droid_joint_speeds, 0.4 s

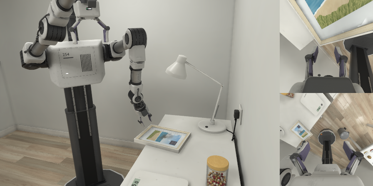R joints 119 -20 2 10 -115 22, 648 -9 1417, 0 0 -100, 0 -100 0, 96. L joints 108 0 122 -91 -22 97, 348 332 918, -22 38 -90, 0 -92 -39, 50. Torso joints 827. Camera 1375 -152 1435, -88 39 -28, 41 91 -5

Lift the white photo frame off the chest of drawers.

[0.00, 0.00, 0.00, 0.00, 0.00, 0.00, 0.00, -0.25, -0.42, 0.15, -0.86, -0.54, 1.02, 0.47, 0.000]
